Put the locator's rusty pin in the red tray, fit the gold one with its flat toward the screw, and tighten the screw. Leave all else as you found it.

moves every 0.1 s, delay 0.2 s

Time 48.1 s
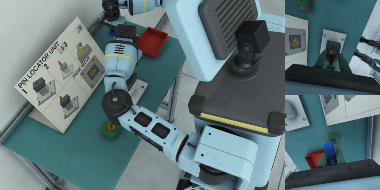C557 R461759494500600500411500546020e538703492 L478756440500600500589500455038e476704364

L500508500
L500505500
hold
hold
L500500500500500500462
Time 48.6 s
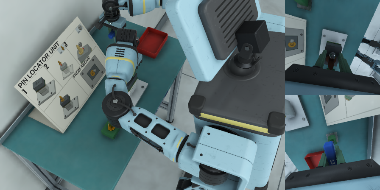C557 R461759494500600500411500546020e538704492 L478761440500600500589500455038e476706363

hold
hold
hold
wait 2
R500505500 L500496500
R500512500 L500491501
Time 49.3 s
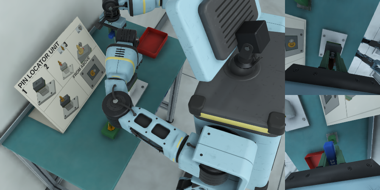C557 R461759494500600500411500546020e538704492 L479761440500600500589500455021e476706363

R500520500 L501482502
R500523500 L502472502
R500520500 L500461498502499500500
R500515499500500500524 L497458491503498499500
R500507499 L491473476508496498500
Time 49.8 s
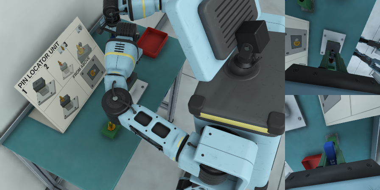C557 R461768494500600500411500546020e537707491 L479751441500600500590500455021e476702364

L486492462512494497500
L482504454515492496500
L482506453515492496500
L484507454515493496500
R500499501500500501516 L484507455515493496500
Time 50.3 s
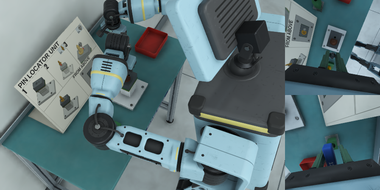C557 R461771494500600500411500546044e537709490 L473742424503598521594505466021e464702342

R500494500 L483507454515492496500
R500485500 L482506454515492496500
R500472500 L482505455515493496500
R501462499499500500500 L482505455515493497500
R504464491495501503500 L482505454515493497500
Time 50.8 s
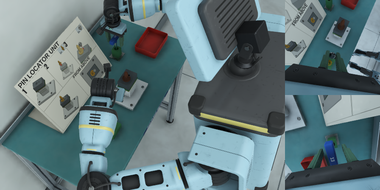C557 R461767494499600500411499546060e538708491 L463746399503588548598506481021e463713302

R508474483491503506500 L483505454515493496500
R511483477487504508500 L482505454515492496500
R511487473485504510500 L482504455515492497500
R512490472484505510500 L483504458514493497500
R513490472484505510500 L484503463513494497500
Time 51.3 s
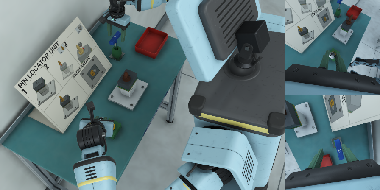C557 R464752486489598486413498550060e545703498 L454748374500571571600504497021e479716266

R513490472484505511500 L487503472509495498500
R512489472484504511500 L493502483505497499500
R512489472484504510500 L497501493
R512488472484504510500 L499500498501500500500
R512488472484504511500
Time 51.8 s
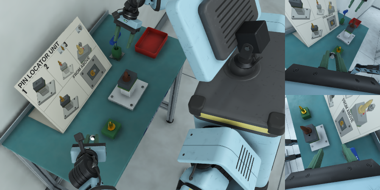C557 R471746471468586461418496558060e562709507 L448750359495558581600500506021e493710251

R512489472484504511500
R513492468484504510500e526508505
R512497463486504509500
R509506461490503507500
R506513463494501504500
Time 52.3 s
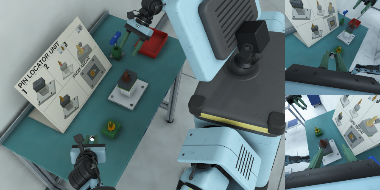C557 R478741455450565442424499565060e576714511 L448749358495557582600500506021e494710250

R503514472497500502500
R501510483
R501506492
hold
R500500500
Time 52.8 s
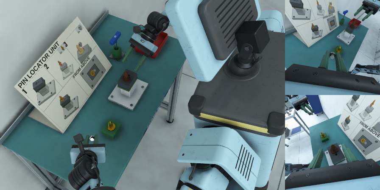C557 R480746440445557439425500566060e578719510 L448750358495557582600500506021e494710250

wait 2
R498504499
R497509498
R494514495
R492517493500500500480
R491516491
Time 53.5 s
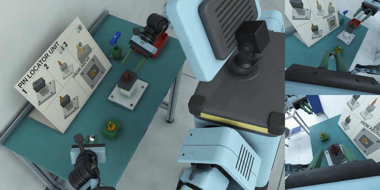C557 R479749439446557439425500566060e576721509 L448750358495557582600500506021e494710250

R492513491
R493510493 L500500500
R495507494
R497503497
R499501499
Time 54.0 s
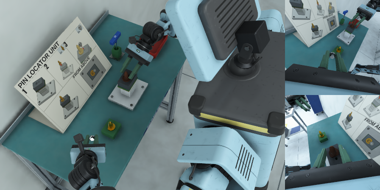C557 R475756435446557439425500566040e572725506 L448750358495557582600500506021e494710250

hold
R500500500500500500460
hold
hold
hold
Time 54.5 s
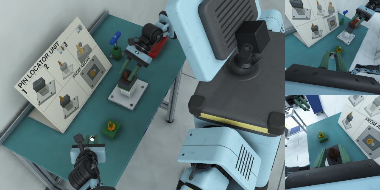C557 R474757434446557439425500566036e571725506 L448750358495557582600500506021e494710250

hold
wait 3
R500495500
R500489500
R500478500e498487504
R501471503500500499500
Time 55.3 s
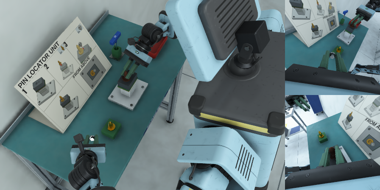C557 R474755434446557439425500566017e571725506 L448750359495557582600500506021e494710250

R507477518502500497500
R515490534505500496500
R519500546507500495500
R521506549507500493500
R521509550507500493500
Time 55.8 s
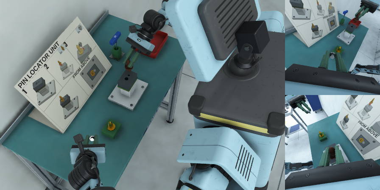C557 R478746444448563442425500566017e575718509 L448750358495557582600500506021e494710250

R521510550508500493500
R522510551508500493500
R521510550507500493500
R522510550507500493500
R521510550508500493500
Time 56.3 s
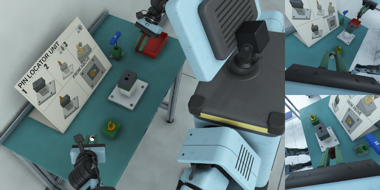C557 R490751472457576451425500567017e588712513 L448750358495557582600500506021e494710250

R521510550507500494500
R521512549507500494500e511492501
R520515545506500495500e509494501
R517518542504500496500e506498500
R516522537503500497500
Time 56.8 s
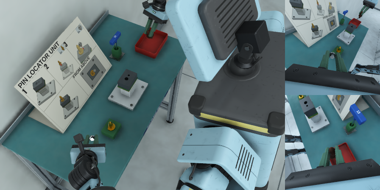C557 R501757498466586462425500567017e596709514 L448749358495557582600500506021e494710250

R513522532
R510519522
R506512513
R502505506
hold
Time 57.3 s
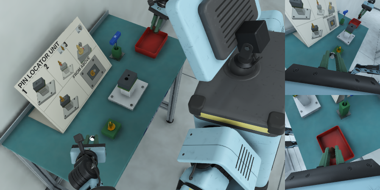C557 R508767515469588465425500567017e599709514 L448750359495557582600500506021e494710250

hold
hold
hold
R500504500
R500509500
R501518500
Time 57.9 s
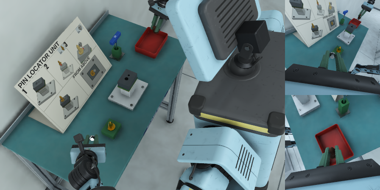C557 R508768516469588465425500567017e599710513 L448750359495557582600500506021e494710250

R500523501
R501523501
R500518501
R500513500
R500509500500500500533
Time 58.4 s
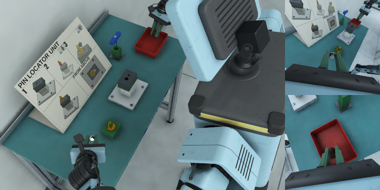C557 R508778516469588465425500567017e597713513 L448750359495557582600500506021e494710250

hold
R500502500
hold
hold
hold
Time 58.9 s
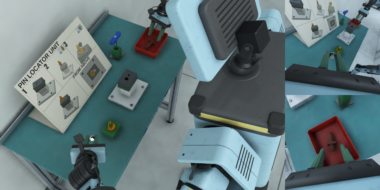C557 R508782516469588465425500567050e596714513 L448750358495557582600500506021e494710250

hold
hold
hold
R500493500500500500510
R500484499
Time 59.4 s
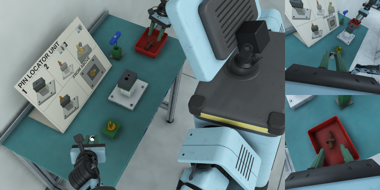C557 R508782516469588465425500567050e596714513 L448750358495557582600500506021e494710250

R498471495
R495462489499500501500
R491458477497501503500
R488459466495501505500
R485462460495501505500
